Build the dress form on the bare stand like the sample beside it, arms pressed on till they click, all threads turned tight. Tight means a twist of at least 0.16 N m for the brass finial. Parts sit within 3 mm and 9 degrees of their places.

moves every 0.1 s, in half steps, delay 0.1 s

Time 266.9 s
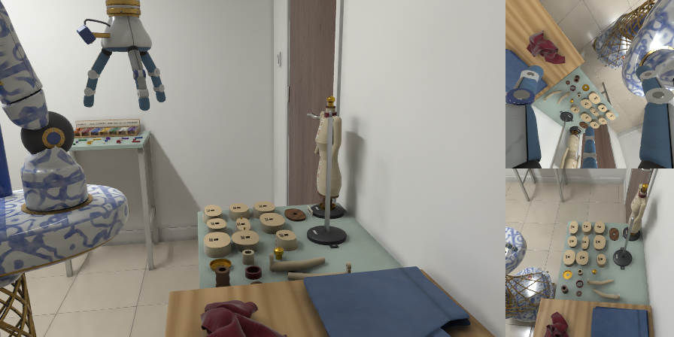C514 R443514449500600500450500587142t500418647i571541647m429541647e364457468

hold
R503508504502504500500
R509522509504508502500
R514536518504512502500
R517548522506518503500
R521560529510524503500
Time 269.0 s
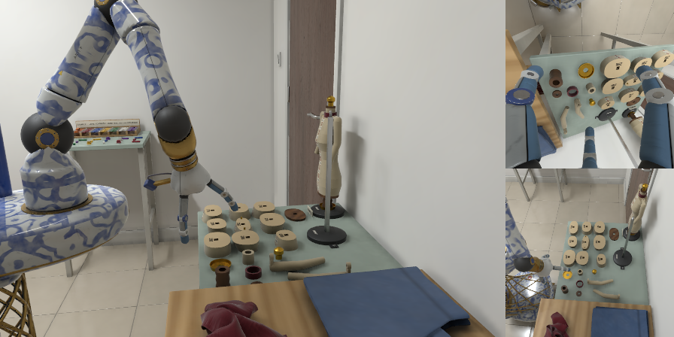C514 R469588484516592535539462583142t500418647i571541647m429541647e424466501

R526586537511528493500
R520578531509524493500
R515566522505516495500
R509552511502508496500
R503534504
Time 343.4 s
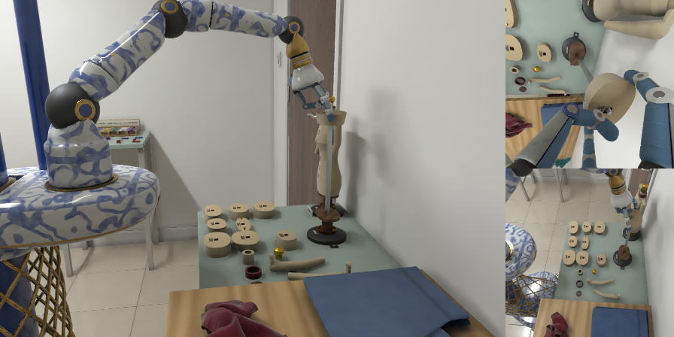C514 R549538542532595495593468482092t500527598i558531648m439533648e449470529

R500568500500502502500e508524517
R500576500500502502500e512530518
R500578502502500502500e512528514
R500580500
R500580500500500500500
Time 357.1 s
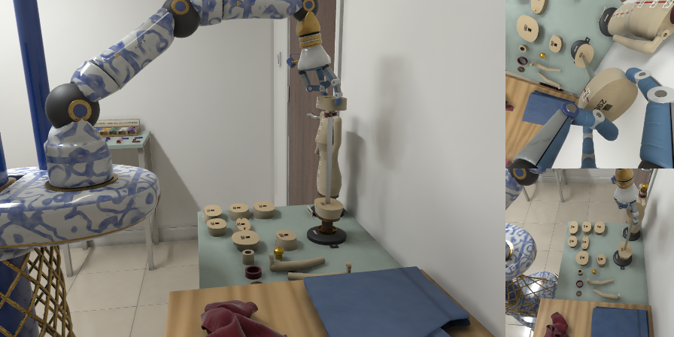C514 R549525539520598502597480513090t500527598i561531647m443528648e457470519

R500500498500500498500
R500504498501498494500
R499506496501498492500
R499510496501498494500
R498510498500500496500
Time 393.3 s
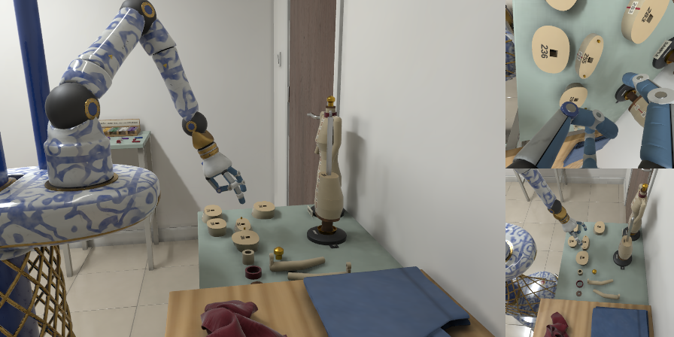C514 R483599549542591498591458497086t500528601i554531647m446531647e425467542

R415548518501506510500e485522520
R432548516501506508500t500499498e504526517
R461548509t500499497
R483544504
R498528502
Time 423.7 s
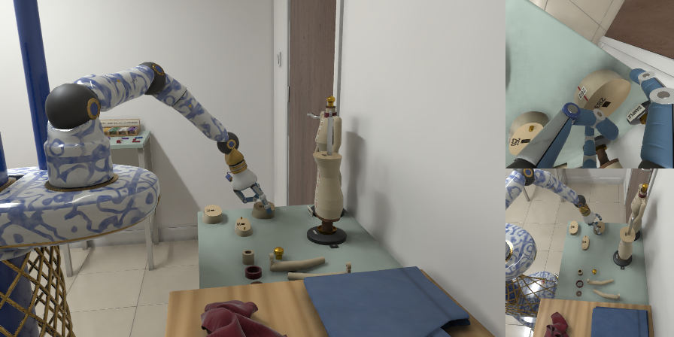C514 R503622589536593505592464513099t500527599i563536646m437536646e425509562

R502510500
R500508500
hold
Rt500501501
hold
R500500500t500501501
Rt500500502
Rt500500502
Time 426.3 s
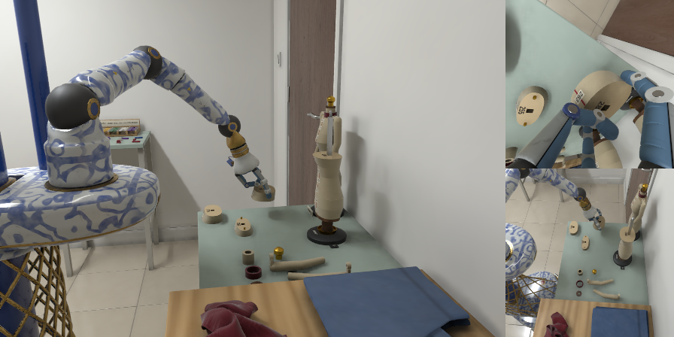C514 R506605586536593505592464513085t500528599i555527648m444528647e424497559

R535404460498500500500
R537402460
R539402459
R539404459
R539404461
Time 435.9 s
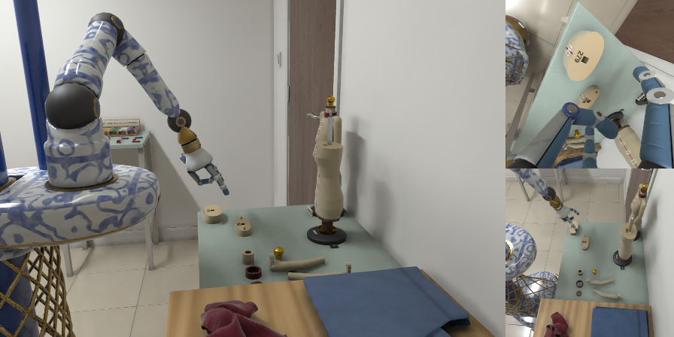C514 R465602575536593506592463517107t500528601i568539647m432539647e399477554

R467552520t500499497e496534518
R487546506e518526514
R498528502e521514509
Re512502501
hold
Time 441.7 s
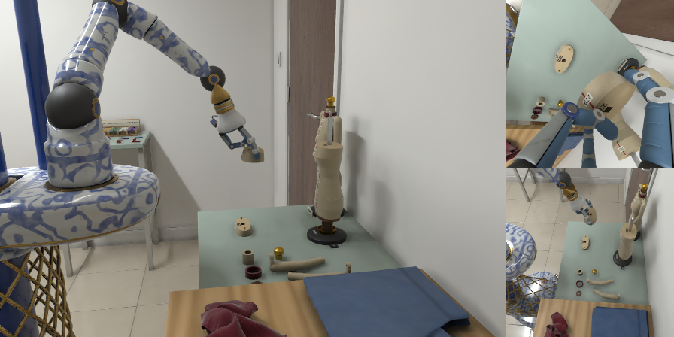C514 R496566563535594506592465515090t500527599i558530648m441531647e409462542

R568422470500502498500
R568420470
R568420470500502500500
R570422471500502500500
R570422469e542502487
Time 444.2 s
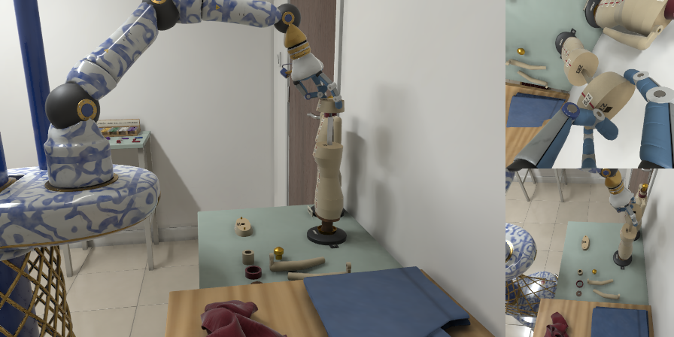C514 R549529539539592506591461512090t500527599i558530648m441531647e443465529

R500510500
R500510500
R498510500
R500510500
R500510500
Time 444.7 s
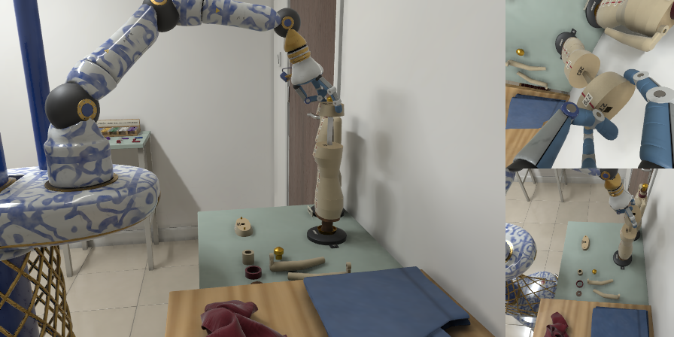C514 R549531539539592506591461512090t500527599i558530648m441531647e443466530

R500510500
R500510500
R500510500
R500510498
R500510498
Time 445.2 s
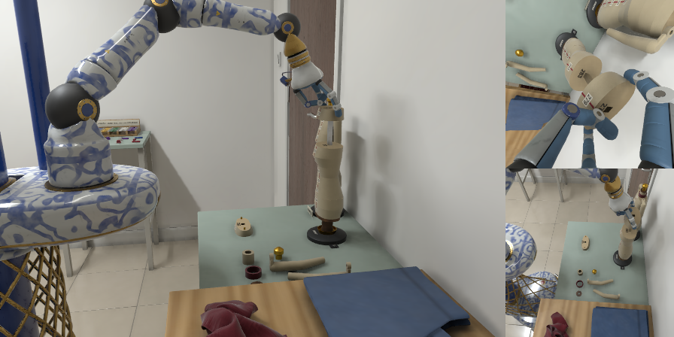C514 R549534539539592506591461512090t500527599i558530648m441531647e444467530

R500508500
R500506500
R498502500
hold
hold
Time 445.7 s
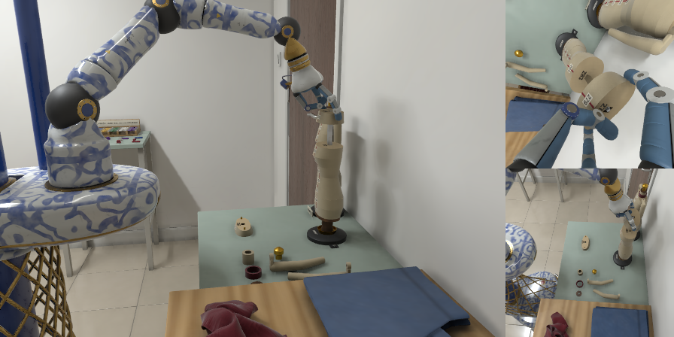C514 R549536539539592506591461512090t500527599i558530648m441531647e444467531

R500514500
R500530500
R500544500502500502500
R500550500
R500550500
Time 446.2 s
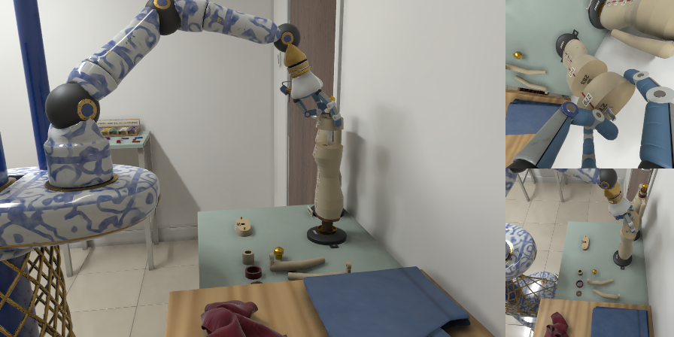C514 R549542539539592506591461512090t500527599i558530648m441531647e445468531

R498544500e504516513
R498534500
R498526500
hold
hold
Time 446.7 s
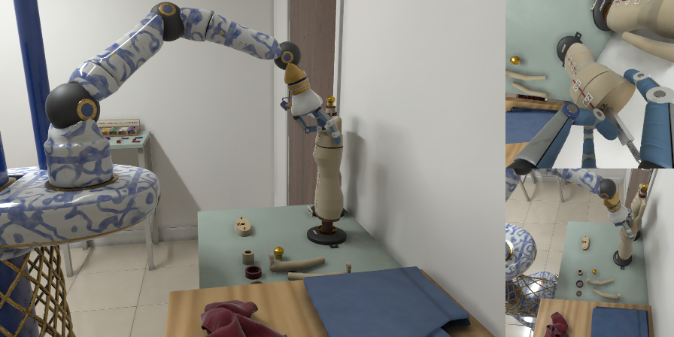C514 R549553539538592506592461511090t500527599i558530648m441531647e446472533

R500500500
hold
Ri506503500m494503500
hold
Rt500501501
Rt500501502i506504500m494504500
Ri504504499m497504499
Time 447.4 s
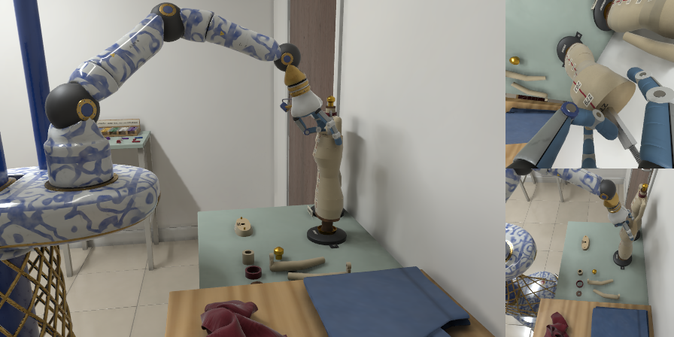C514 R549553539538592506591461512098t500527599i563533648m436534648e447472533

Ri502504499m499503499
Rt500499498m501502499
Rt500499497i499502499
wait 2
R484486498
R467474494
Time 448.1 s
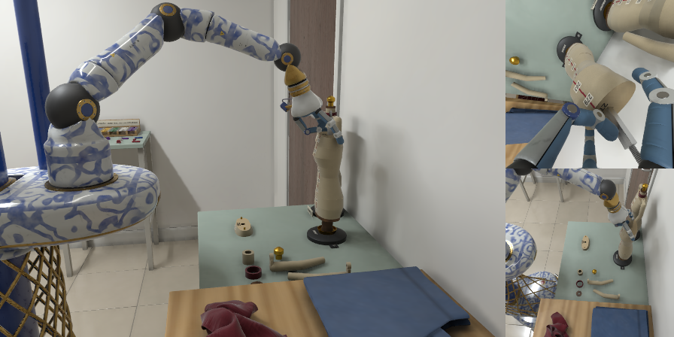C514 R549553539538592506591461511104t500527598i566538646m433538646e447472533

R445474489
R431486491t500500501
R418510498
R413536505498500502500t500501502
R420558514t500501502e456490515
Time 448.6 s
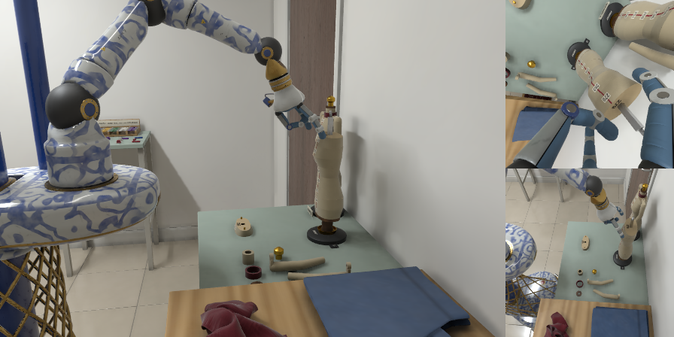C514 R536549537539592507591461511104t500527599i566538646m433538646e434461532

R431572522t500501502e471506523
R436580524
R436582524498500504500t500499498
R436580524t500499497
R438580525
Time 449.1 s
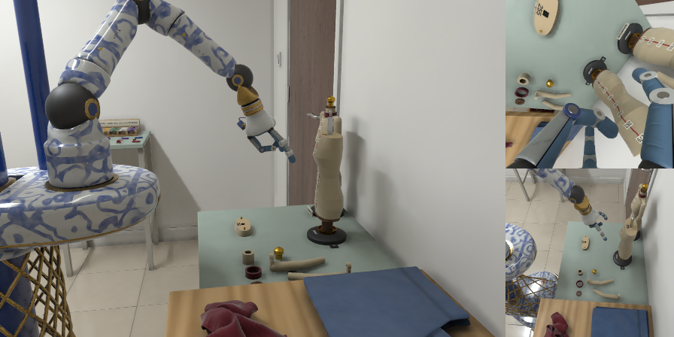C514 R517566542538592506591461512105t500528601i566538646m433538646e426461536

R438580525
R438580525500500502500
R438580525
R438578525
R439578523500500502500t500500501
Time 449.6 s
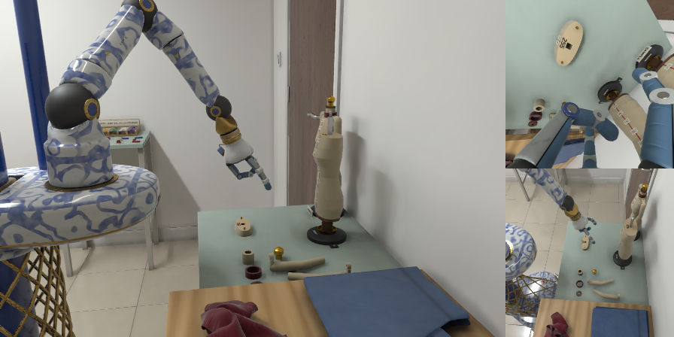C514 R499590550537593504592463512104t500527598i566538646m433538646e428466540

R443578521
R453572520t500500502
R466564516t500501502
R478556511t500501502
R491544505
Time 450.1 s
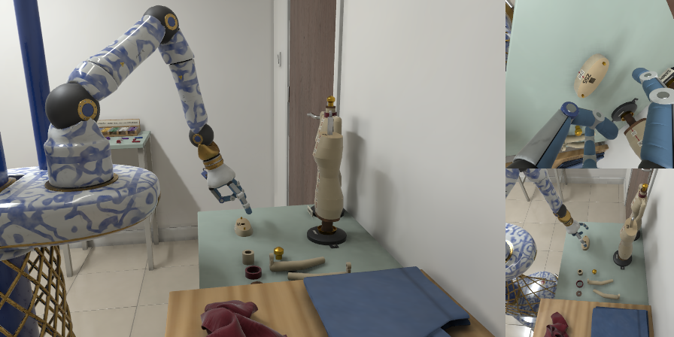C514 R485611555536593504592464512105t500528600i566538646m433538646e442474539

R498526500t500499497e529520492
Rt500499497
hold
hold
R500500500
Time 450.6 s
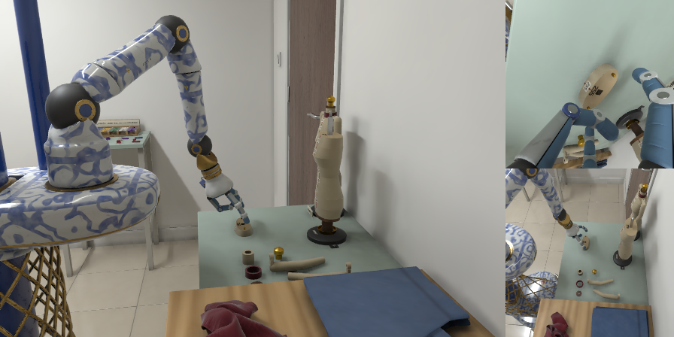C514 R484617555536593504592464512104t500527598i566538646m433538646e448479538

R500504500
R500508500
R500510500t500500501
R500510498
R498510498500500502500t500500501
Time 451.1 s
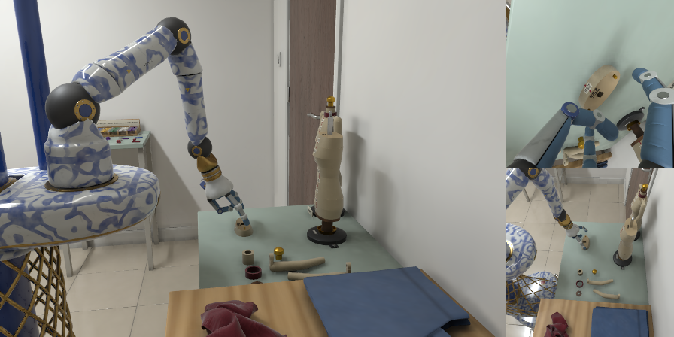C514 R484619555536593504592464512104t500527599i566538646m433538646e449480538

R498510500t500501502
R500510500
R500510500t500500501
R500510500t500499498
R498510500t500499497
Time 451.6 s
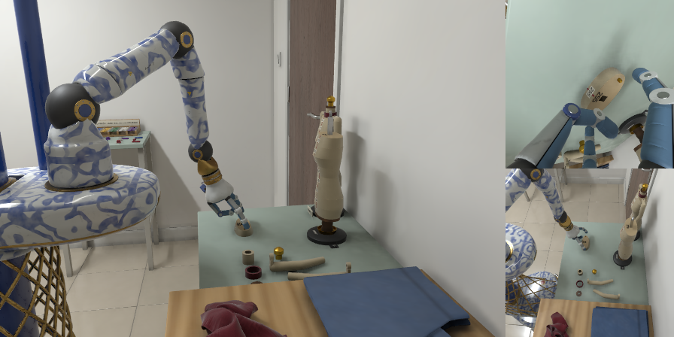C514 R484621555535594504593465512105t500528601i566538646m433538646e450483539

R500510500
R500510498
R500510498
R500510500
R500510500t500500501
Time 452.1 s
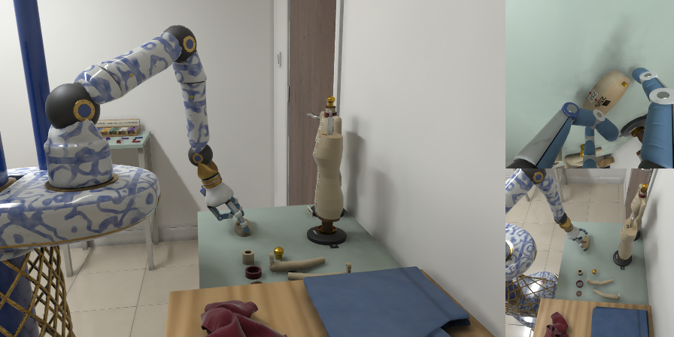C514 R484624555535594504593465512104t500527598i566538646m433538646e452485539

R500510500
R500510500t500500501
R500510500t500501501
R500506500t500501502
hold
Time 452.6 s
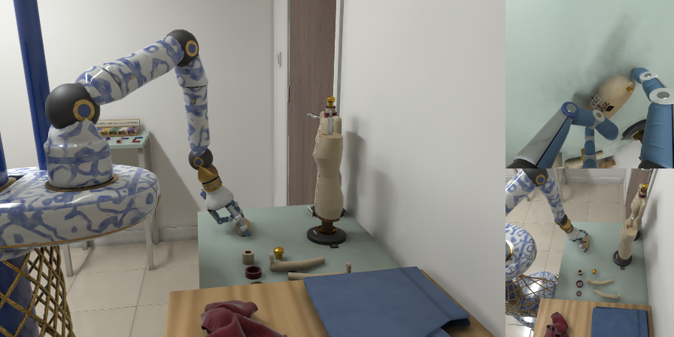C514 R484627555535594504593465512105t500528599i566538646m433538646e453488539

hold
Rt500499498
Ri493495500m507496500
Rt500499498i487492502m512493502
Ri487492502m512493502
Ri485492501m515492501
Ri480491502m520491502
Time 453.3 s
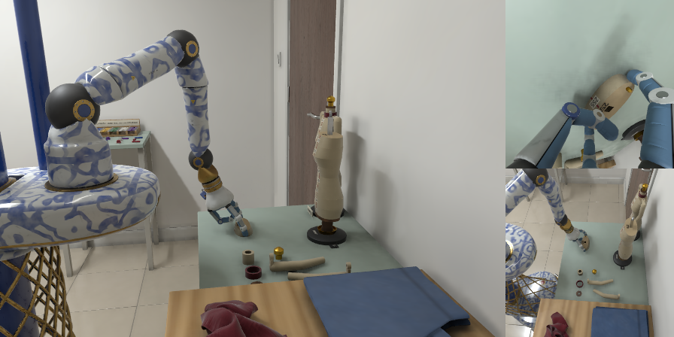C514 R484627555535593504593465512094t500527598i560533647m439534647e453488539

Rm519493502
Rt500500501i480494502m519495502
Rm519496502
Rt500501502
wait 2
R498480500
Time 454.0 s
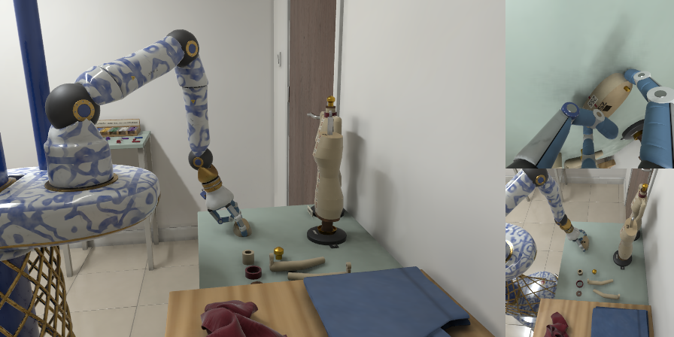C514 R484627555535593504593464512092t500528601i559530647m440531647e453488539

R500458500
R504438499
R509426495
R521416493
R536410488
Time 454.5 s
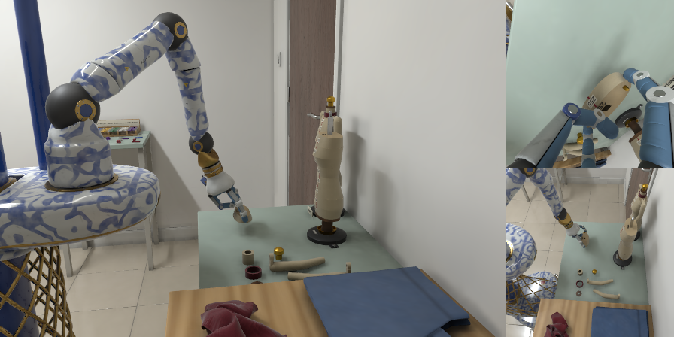C514 R485612555535594505593465512092t500528601i559529648m440531647e446477538

R546408488
R552402488500500500500
R554400491
R554402485
R556404485
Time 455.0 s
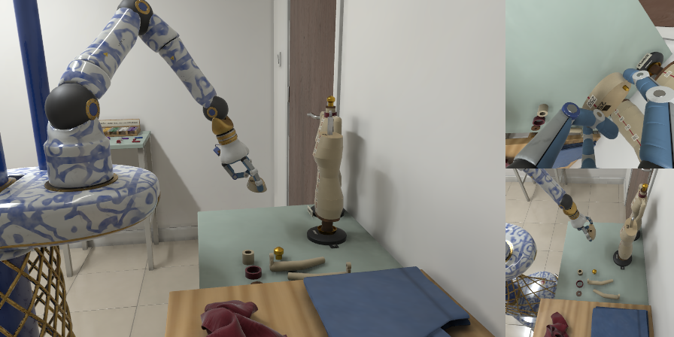C514 R498587552535594505593465512092t500528600i559529648m440531647e424467542

R554406487
R554406487
R554404485e498486488
R554404485e501488488
R554404487e510490487
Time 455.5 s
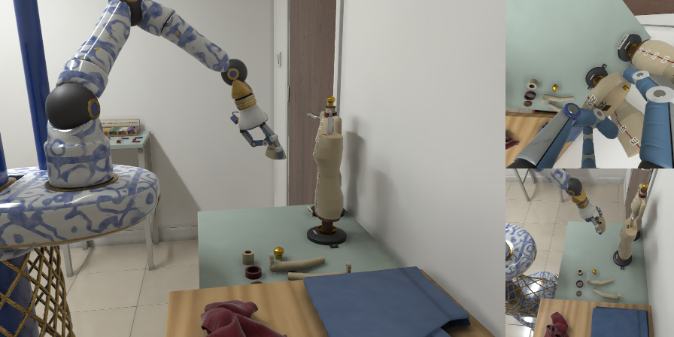C514 R512561548535594505593465512091t500528601i559529648m440531647e420462539

R554404487e516490484
R554404487e520492482
R554406487e526496483
R558412485e534500484
R563428484e546508486
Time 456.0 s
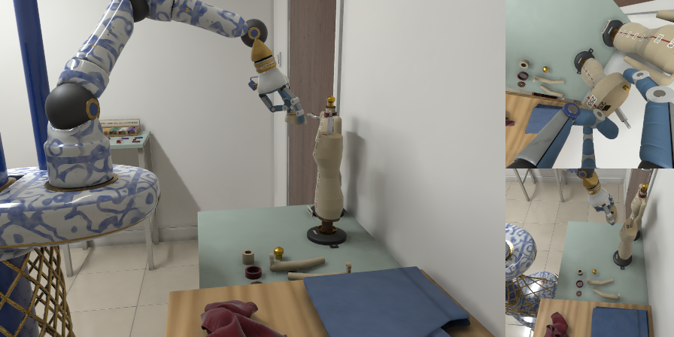C514 R526536544535594504593465512092t500528600i559529648m440531647e424459535

R567450482e556516489
R571478483e564526490
R570498485e566532490
R562506486e558532489
R548508488e546526490
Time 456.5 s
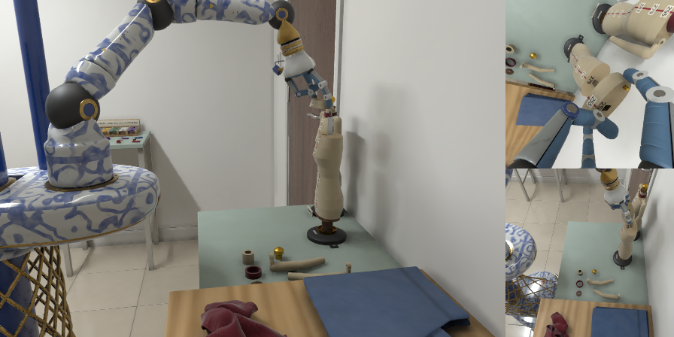C514 R544527540534594504593465512092t500528600i559529648m440531647e440465532

R527504493e525514495
hold
R500498500
hold
R500500500502500498500
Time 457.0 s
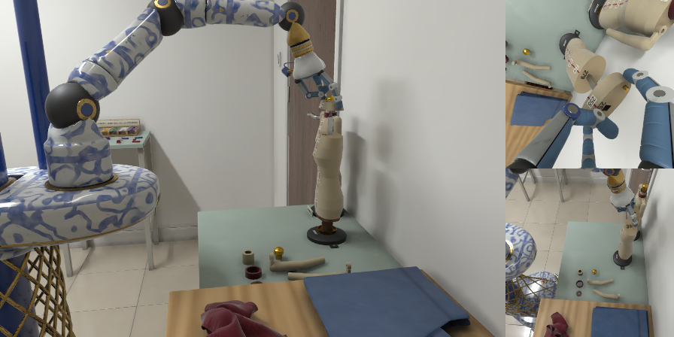C514 R549528539535594504593465512092t500528601i559529648m440531647e446468530

R500504502503502494500
R500506504501504492500
R498508502501504492500
R498510500
R500510500500502498500
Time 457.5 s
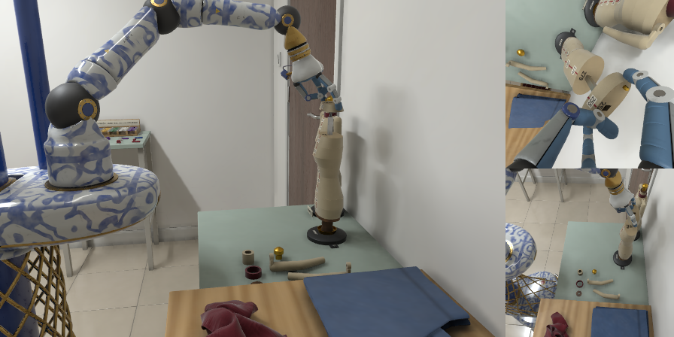C514 R549530539540592505591460510092t500528600i559529648m440531647e443467532

R500510500
R500510500
R500510500
R500510500
R500510500
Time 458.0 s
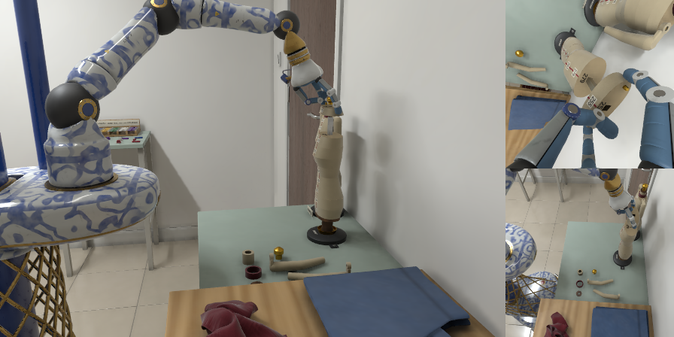C514 R549533539540592505591460509091t500528601i559529648m440531647e443468532

R500510500
R500510500
R500510500
R500510500
R500510500
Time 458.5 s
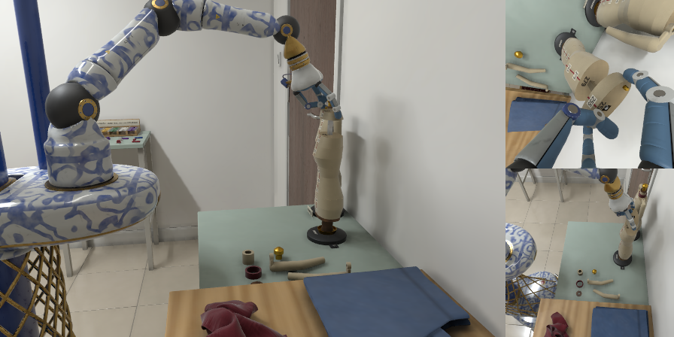C514 R549536539540592505591460509092t500528600i559529648m440531647e443468533

R500510498
R500510498
R500508500
R498506500
R498502500
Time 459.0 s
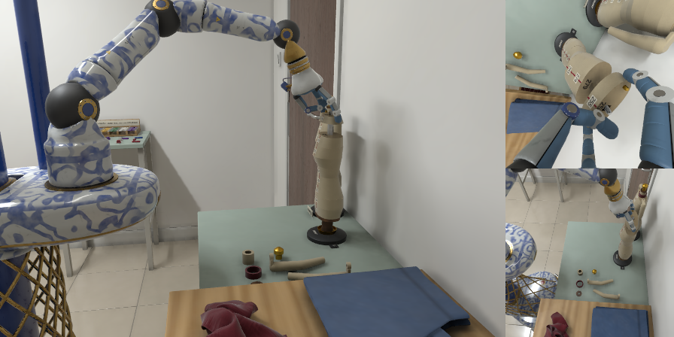C514 R549538539540592505591460509091t500528600i558528648m439531647e443469533

hold
hold
R500512500
R500526500500500502500
R502532500
R502532500498500502500
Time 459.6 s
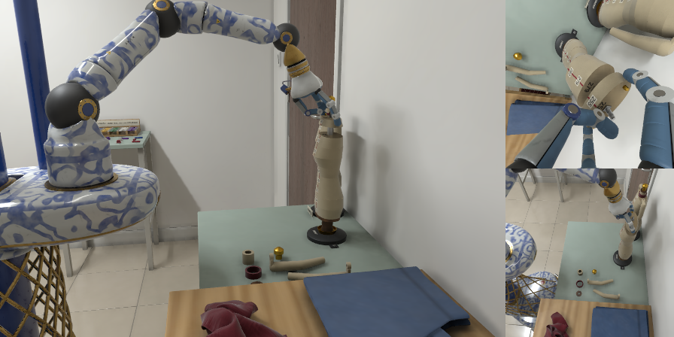C514 R549540539540592505591460509091t500528601i558528648m439531647e444470534

R500526500
R500520500500500502500
hold
hold
R498500500
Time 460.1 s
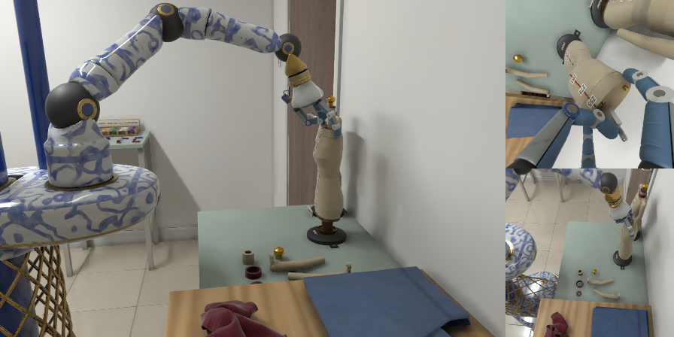C514 R550547539538592504592462509091t500528600i558528648m439530647e446472534

hold
Rt500500501i506504500m494503500
Rm495503500
Ri506503500m495503500
Rt500499497i507505499m495504499
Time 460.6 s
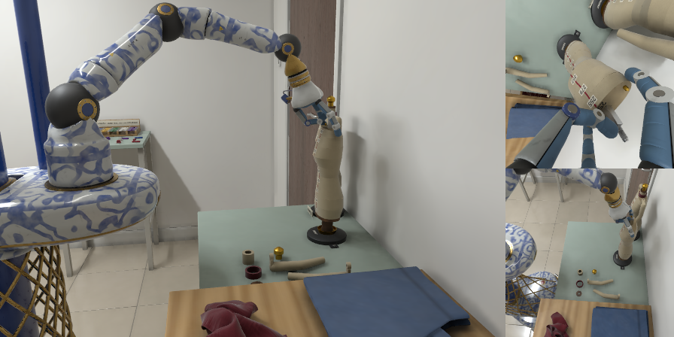C514 R549547539538592504592462509097t500528601i562531648m436532648e445472534

Ri504505499m498504500
Ri501505499
hold
Rm501501500
hold
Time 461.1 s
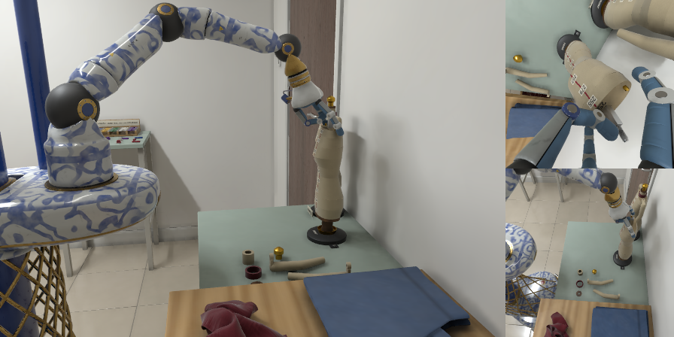C514 R549547539538592504592462509104t500527598i567538647m433537647e445472534

hold
R486486498t500500501e485492504
R468474496e467478504
R446474493t500501502
R431484489
R422510478499500506500t500501502
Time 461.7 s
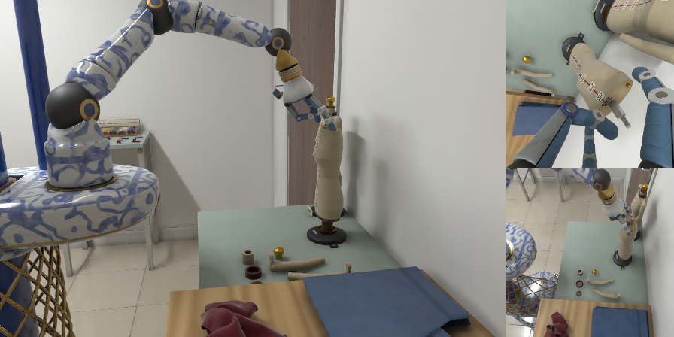C514 R541543538539592504592461509105t500528600i567538647m433538647e439467535

R424536466497500510500t500500501
R435560460498500514500t500499498e482486496
R447574457498498516500t500499497
R453582454498498516500
R456582452498500516500
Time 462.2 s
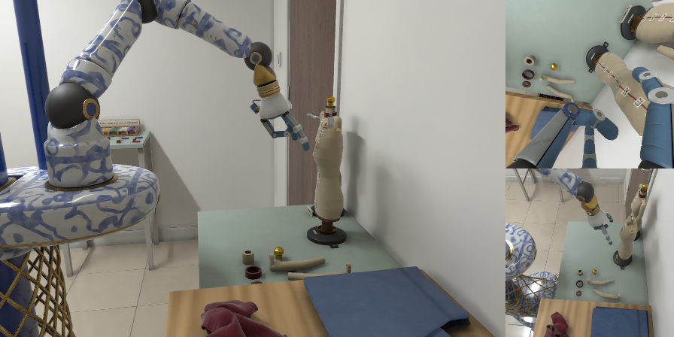C514 R525554530531595503594469510105t500528599i567538647m433538647e431461532

R456580452498500516500
R458580452498498516500
R458582452498498516500e537522497
R456582452498500516500t500500501
R455580454496500514500
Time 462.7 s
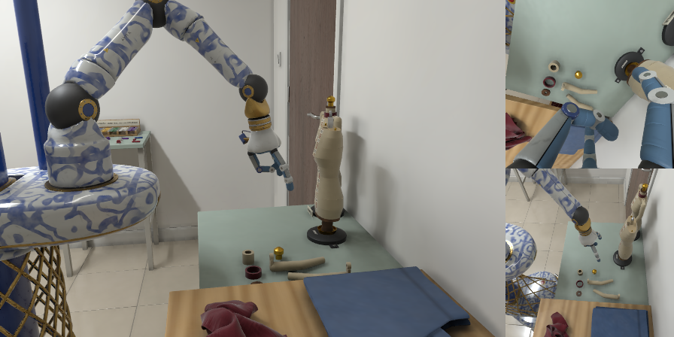C514 R513576517517598502598482512104t500527598i567538647m433538647e440463530

R456580452496498514500t500500502
R457580454498498514500t500501502
R459580457498500514500e552540490
R466572466499500512500e545542494
R475566473499498510500t500499498e541540491
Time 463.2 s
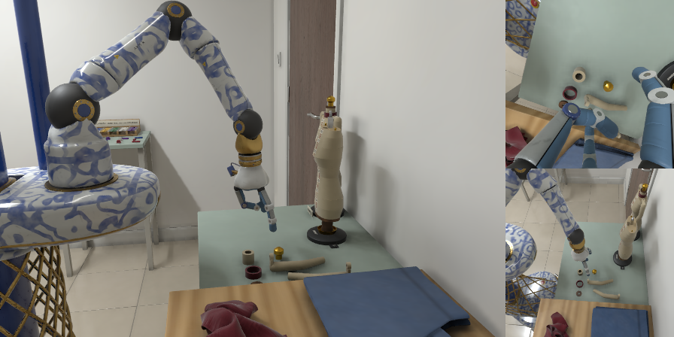C514 R500600504503600500599497513105t500528601i567538647m433538647e452472528

R486556484t500499497e535536492
R495546493
R498526500
hold
hold
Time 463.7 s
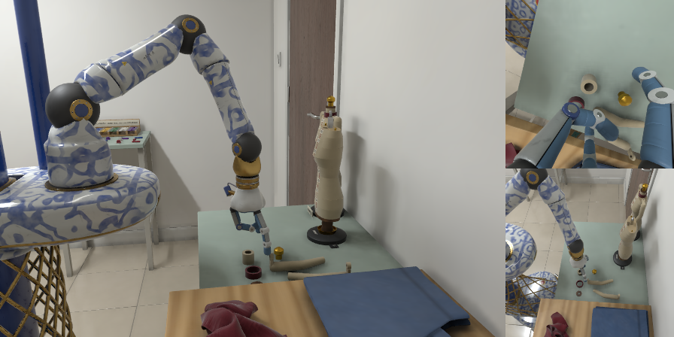C514 R497612502500600500599500514104t500527598i567538647m433538647e460480526

Rt500500501
Rt500497509i494497500m504498499
Rt500486526i483491503m515492503
Rt500483529i480489504m520489504
Rt500485518i480489502m520489502
Rt500484512i480489500m520489501
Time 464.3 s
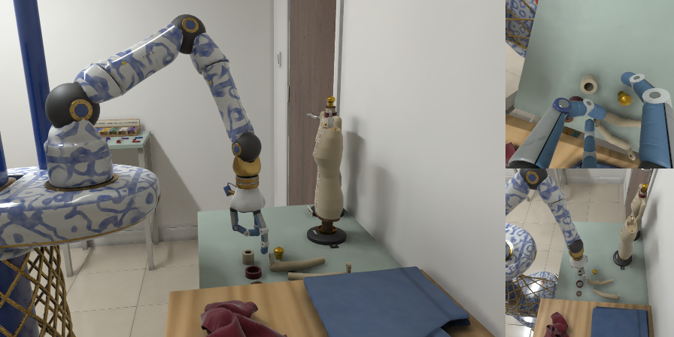C514 R497612501500600500599500514071t500513625i550529650m449529650e460480526

Rt500485508i482490499m518490499
Rt500487504i486492497m515492497
Rt500488502i491495497m510494497
Rt500488502i495497498
Rt500487502m503498499
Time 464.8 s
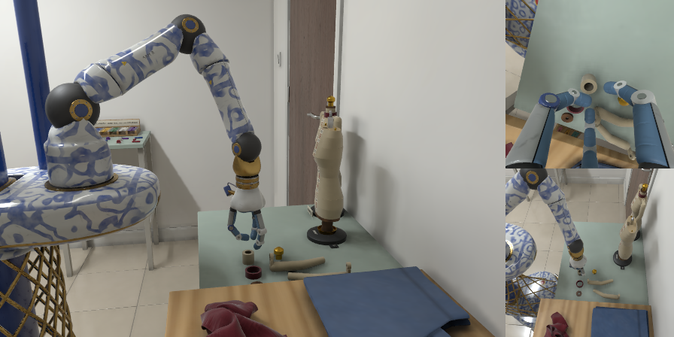C514 R497612501500600500599500514032t500492634i528516647m472516648e460480526

Rt500488504
Rt500489507
Rt500491508
Rt500492507
Rt500494505
hold
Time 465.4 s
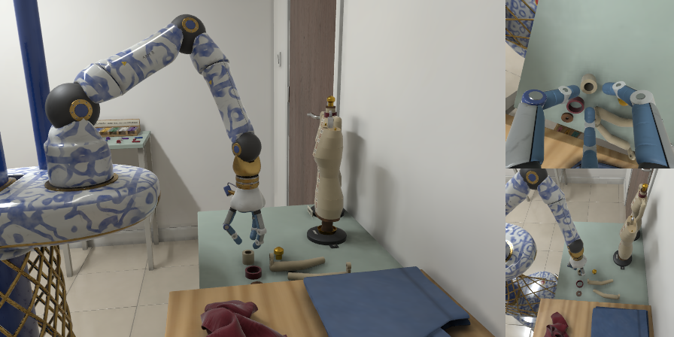C514 R497612501500600500599500514043t500472645i526515647m474515647e460480526

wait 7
R500502500
R500506500
R500510500
R498510500
R498510500
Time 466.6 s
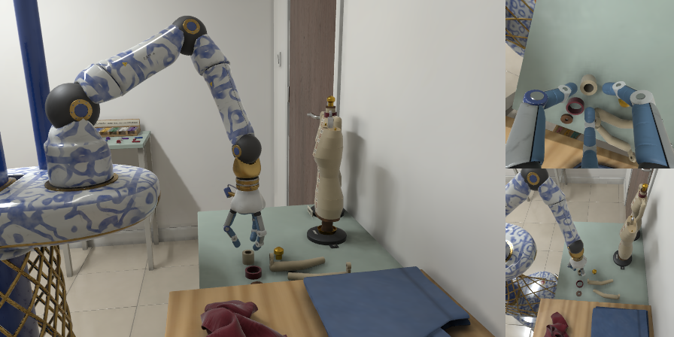C514 R497613501500600500599500514044t500470647i526515647m474515647e461481526

R498510500
R500512500
R500512500500502500500
R498510498
R498510498
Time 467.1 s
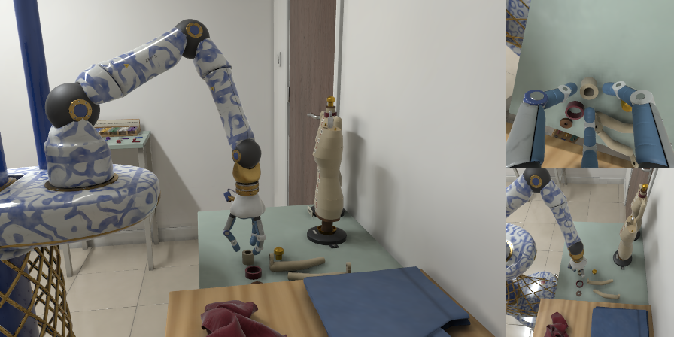C514 R497616501500600500599500513044t500470647i526515647m474515647e462483525

R498510500
R500510502
R500510500
R500512500
R500512500
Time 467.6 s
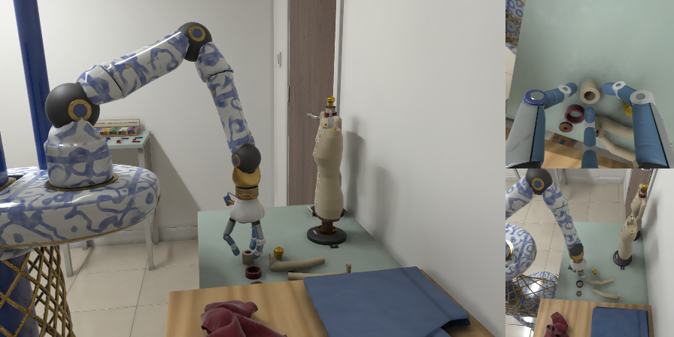C514 R496619501500600500599500513044t500470647i526515647m474515647e464485525

R500510500
R500510500
R500510500
R500508500
hold
